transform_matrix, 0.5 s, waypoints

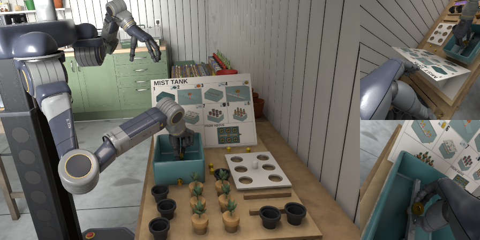R 435 -89 67, 0 0 -100, 23 97 0, 22, tips 14 28 124, 24 65 125, 6 65 125, -10 40 59, -21 39 54. L 300 226 362, 0 0 -100, -92 40 0, 96, tips 15 12 123, 21 -106 124, 4 -106 125, -13 -107 122, -28 -104 102. Base. Camera 477 -1002 560, -3 93 -37, 100 1 -6
right matrix: -0.973 0.232 0.005 0.435 0.232 0.973 -0.002 -0.089 -0.005 0.000 -1.000 0.067; gripper: 0.022; thumb: 0.014 0.028 0.124; index: 0.024 0.065 0.125; middle: 0.006 0.065 0.125; ring: -0.010 0.040 0.059; little: -0.021 0.039 0.054
left matrix: -0.395 -0.919 -0.002 0.300 -0.919 0.395 -0.002 0.226 0.002 0.001 -1.000 0.362; gripper: 0.096; thumb: 0.015 0.012 0.123; index: 0.021 -0.106 0.124; middle: 0.004 -0.106 0.125; ring: -0.013 -0.107 0.122; little: -0.028 -0.104 0.102
base: 0.000 0.000 0.000

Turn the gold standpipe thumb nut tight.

right matrix: -0.628 0.778 0.007 0.434 0.778 0.628 -0.001 -0.088 -0.005 0.005 -1.000 0.068; gripper: 0.007; thumb: 0.017 0.040 0.121; index: 0.023 0.059 0.123; middle: 0.006 0.060 0.123; ring: -0.010 0.041 0.057; little: -0.021 0.040 0.052
left matrix: -0.396 -0.918 -0.002 0.300 -0.918 0.396 -0.002 0.226 0.003 0.001 -1.000 0.361
